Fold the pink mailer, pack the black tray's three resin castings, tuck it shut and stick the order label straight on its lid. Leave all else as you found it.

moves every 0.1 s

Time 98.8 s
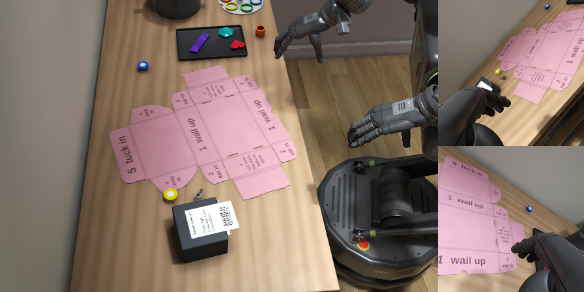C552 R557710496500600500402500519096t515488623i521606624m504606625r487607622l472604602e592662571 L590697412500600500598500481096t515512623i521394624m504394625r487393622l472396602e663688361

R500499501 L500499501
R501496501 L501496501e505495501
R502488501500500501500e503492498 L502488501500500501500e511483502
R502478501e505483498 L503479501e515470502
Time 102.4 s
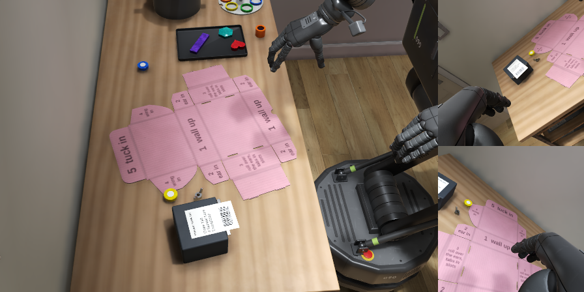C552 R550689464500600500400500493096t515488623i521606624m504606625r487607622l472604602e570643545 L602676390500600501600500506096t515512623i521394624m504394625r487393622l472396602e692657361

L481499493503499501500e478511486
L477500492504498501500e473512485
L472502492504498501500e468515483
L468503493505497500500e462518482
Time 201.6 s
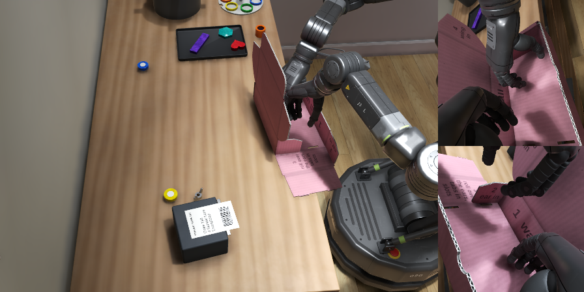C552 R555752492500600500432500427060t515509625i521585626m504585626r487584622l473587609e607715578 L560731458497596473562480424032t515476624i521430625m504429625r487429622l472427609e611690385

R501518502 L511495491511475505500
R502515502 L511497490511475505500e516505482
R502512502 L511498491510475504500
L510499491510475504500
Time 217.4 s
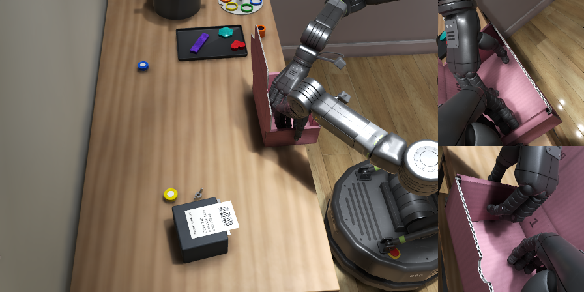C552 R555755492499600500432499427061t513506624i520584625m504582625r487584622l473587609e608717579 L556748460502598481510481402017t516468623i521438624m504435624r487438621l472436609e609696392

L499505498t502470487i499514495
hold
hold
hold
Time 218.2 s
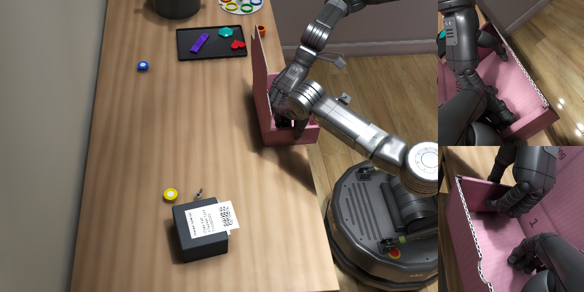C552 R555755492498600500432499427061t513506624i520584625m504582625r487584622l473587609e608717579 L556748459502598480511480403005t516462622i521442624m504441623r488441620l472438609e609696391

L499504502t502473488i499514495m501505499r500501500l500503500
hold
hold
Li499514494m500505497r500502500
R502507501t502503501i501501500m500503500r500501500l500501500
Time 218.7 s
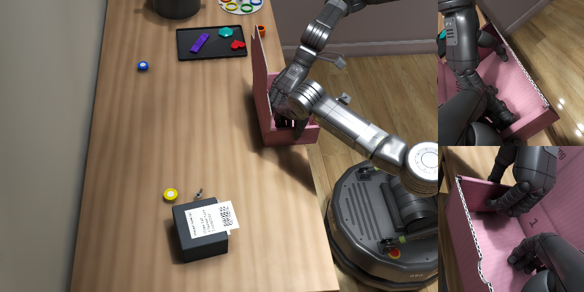C552 R555755492498600500432499427061t513506624i520584625m504582625r487584622l473587609e608717579 L556748459502598481511480403004t516462622i521443624m505442623r488441620l472441609e609696391

R502496501t502498502i501506501m500508501r500506500l500505499 L500502501
R502487500t502491501i501511501m500514501r500513500l500509497 L500500500
R500486497500501499500t501486500i500512500m500516500r501514499l500511496 Lm500506498r500503499
R499491496499502500500i500510499r501511499l499508496 L500500499
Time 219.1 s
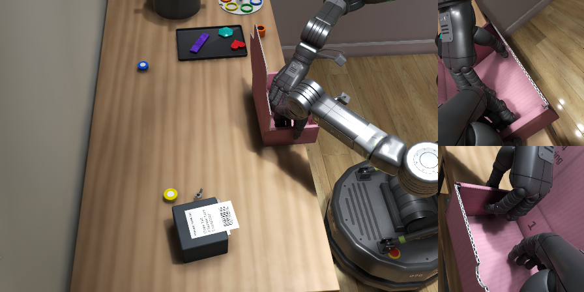C552 R555752492500600500431500427080t515499625i521594626m504595626r487596622l473594607e607715578 L555748459502598481510481402004t516461622i521442624m504441623r488441621l472441609e609696391

R496497494500502500500l499506497 L498500499
R492499494500502500500r500502500 L494500499500501500500
R485499493500503500500 L487500499t502475488i499516493m501508496r501504498
R481500493500503500500i500501500 L482500498
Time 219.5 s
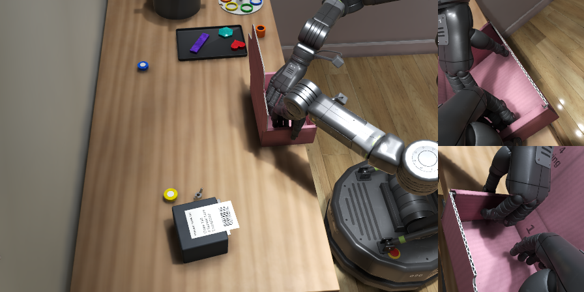C552 R552752490500600500429500429091t515493624i521600625m504600625r488601621l473597606e606715575 L553748458502598481509481402004t516461622i522442624m504441624r488441621l472441609e608696392

R477499492500503501500 L478500498500501500500
R476499492500503501500 L476500497
R474499492500504500500 L476500498
R475499493500504500500 L477500498499501501500
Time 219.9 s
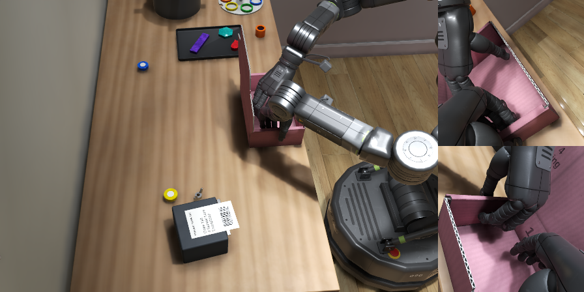C552 R542752487500600500426500433092t515493624i521601625m504600625r488601621l473597606e602714568 L544748457502598481508481402004t516461622i522442624m505441623r488441621l472441609e604695399

R479499494 L479500498
R484499497 L483500498
R489499499e495494494 L488500498500501500500
R493501500 L492500499t501476489i498515494
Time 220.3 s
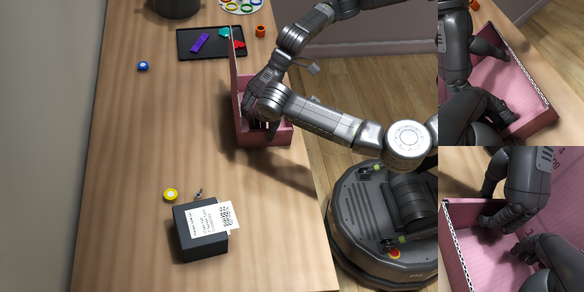C552 R536752485500600500425500434092t515493624i521601625m504600625r488601621l473597606e599712564 L537748457502598480507480402004t516461622i522442624m505441623r488441621l472441609e602694405

R497507501
R500515502
R502518502
R502516502 Lt502474488i498517493m500510495l500502500
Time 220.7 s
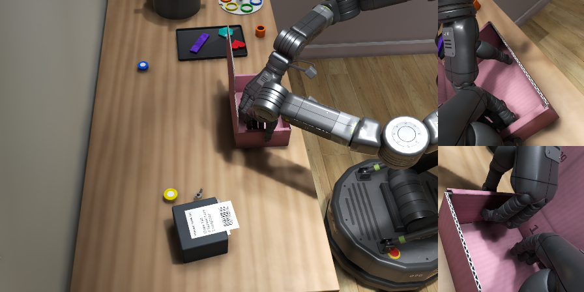C552 R534755485499600500425499434092t515493624i521601625m504599625r488601621l473597606e600713563 L535748457502598481506481402004t516461622i522442624m505441623r488441621l472441609e601694407

hold
R503513503m501502501
Rt501501500
Rm501503502
Rt501502500 Lt502477490i500516494m500509496
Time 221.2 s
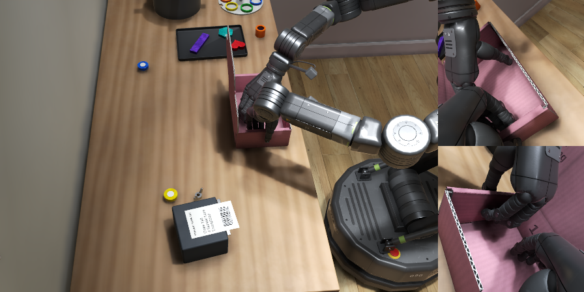C552 R534755485498600499425498434092t515492624i521601625m504599624r488601621l473597606e600714563 L535748457502598481506481402004t515461623i519442624m504441623r488441620l472443609e601694407

L500501499509499501500t501489496i501507497m500504498r500502499
R503513502 L500501497520499502500t500501500i500499500m500499500r500499500e511515480
Rm500504502 L500502497519499502500l500499500
Rt500503501 L500502500506500501500t500501500i499498500m500498500r500498500l500498500
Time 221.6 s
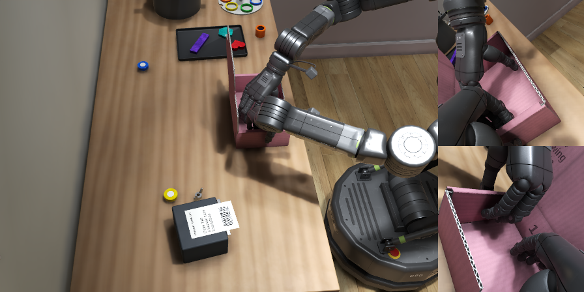C552 R534755485498600499425498434092t515492624i521601625m504599625r488601621l473597606e600714564 L536748456500600498507498400007t515463623i520440625m504440624r488440621l472442610e604698402

L499499502499500500500t500502500i500498500m500498500r500498500l500498500
L499496502500500500500t500503500i500496500m500496500r500496500l500497500
Rm500505501 L500488500t500509501i501494501m500494501r500494501l500490500
Rt501503501 L502479499502500500500t500510501m500496501
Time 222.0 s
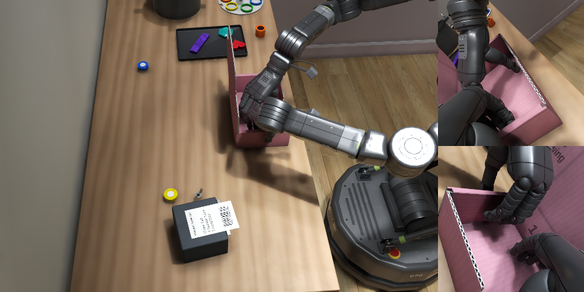C552 R534755485498600499425497434092t515492624i521601625m504599626r488601621l473597606e600714564 L536747457500600499507499400016t515467623i520436625m504436624r488436621l472437610e604697402

L502471494t500507501m500497501r499496501
Rt501504501m499506501 L501467486
L499477485i501499500m500499501
L499495491
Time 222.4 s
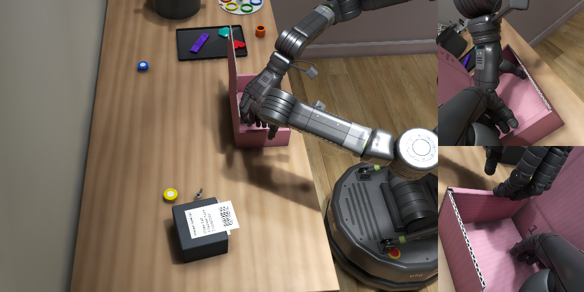C552 R534755485497600499425497434092t515493624i521601625m504599626r488601621l473597606e600714564 L536736453499600500507500400026t515474624i520434625m504433625r487432622l472431610e604693398

Rm500506500 L499508498
L498510500
L499509500
Rm500506500 L499511500
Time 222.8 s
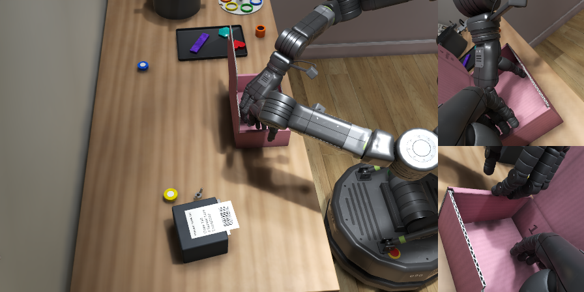C552 R534755485498600499425498434091t515494624i521601625m504600625r488601621l473598606e600714564 L536738453499600500507500400025t515474624i521434625m504435624r487432622l472431610e604694398

L499513499m500497501
L499515498i500498501
L499516498
Li500496501m500495503
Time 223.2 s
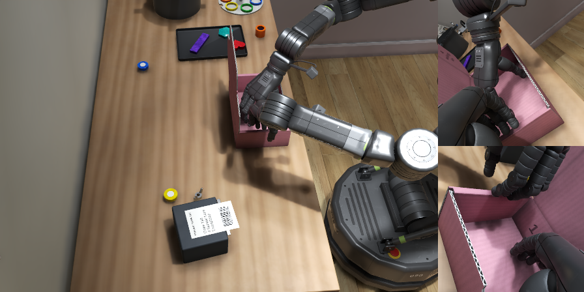C552 R534755486498600499425498434091t515494625i521601625m504601625r488601621l473598606e600714563 L536738453499600501507501400024t515474624i521435625m504436623r487432622l472431610e604695399

Lm499494503
Rt502501500 Lm499493504
Li499495502
L501510497t500504500i499489502m500487504r500495500l500495500e501499497
L506497498t500510500i499482501m500481504r500489500l500489500
L509485496500497498500t500515500i500474500m500476503r500488500l500485500
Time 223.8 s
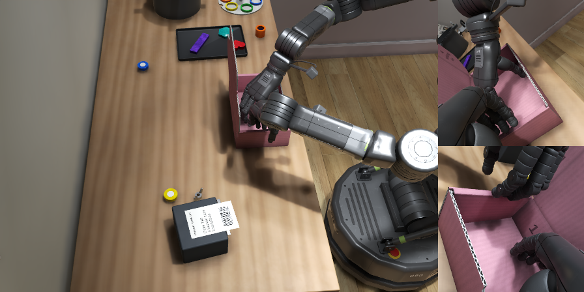C552 R534755485498600499425498434092t515493624i521601625m504600625r488601621l473598606e600714563 L537738453499600501507501400035t514478624i520427626m504429625r487428622l472426610e605694397

L506478490508490495500t501513500i500483499m500474501r500488500l501490500
Rm500506501 L499477482516482493500i501496499m500494498r500492500l501494499
L497483476520478491500i501504500m500503499l500497499
L496486475520477492500t500501500m500508499
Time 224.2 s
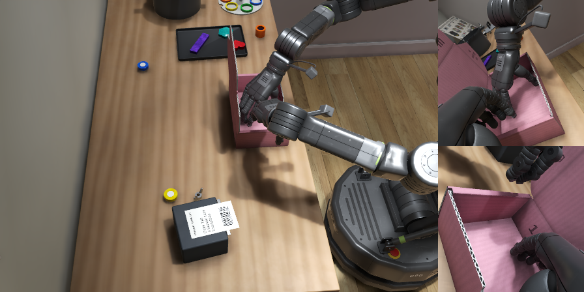C552 R534755485498600499425498434092t515493624i521601625m504600625r488601621l473598606e600714564 L538730448505598518527516405063t515490624i521413625m504411625r487416622l473415609e610695389

Rt502503501 L496486474520477492500
Rm499507501 L495487474520476491500i500501500e523510475
L490488474520477490500e519507481
L482491477518477489500
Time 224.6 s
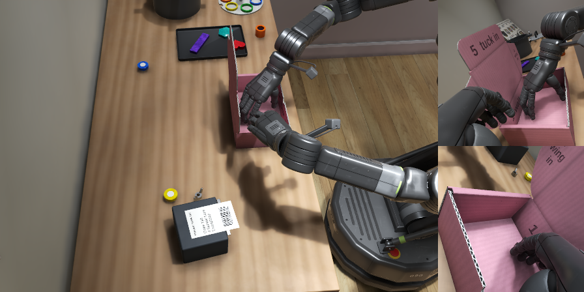C552 R534755485498600499425498434092t515493624i521601625m504600625r488601621l473598606e600714564 L536725439506589545557534425060t515491624i521415625m504416625r487415622l472413609e618699379

Rt502503501 L471496483517477486500
L465501490515478483500
L462504494514478482500
Rt502503501m500508501 L462504495514478482500
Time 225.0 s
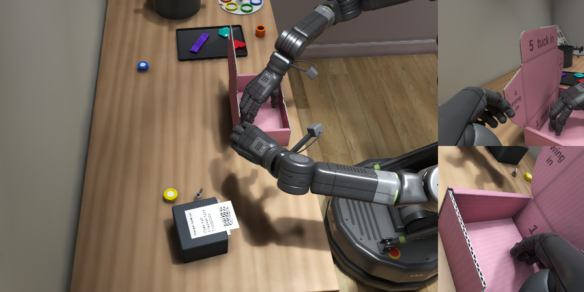C552 R534755485498600499425498434092t515493624i521601625m504600625r488601621l473598606e600714564 L524723434507576565583532454060t515491624i521415625m504416625r487415622l472413609e616700383

L463505494514478482500
L464506494514478482500
L465506494514478483500
L468507498513478483500
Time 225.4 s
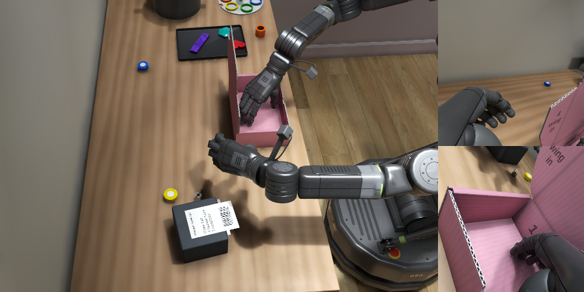C552 R534755485498600499425498434094t515493625i521601625m504604626r488601621l473598606e600714564 L510725432503560580598516485060t515491624i521415625m504416625r487415622l472413609e609699392

Rt501503501i500499501m500503500 L471506508511481485500
Rt500507501i500496501m500499500 L477505520508486489500
Rt500512502i500493501m500496500 L488503531505492494500
Rt500518503i500491502m500494501 L499502533e503505497
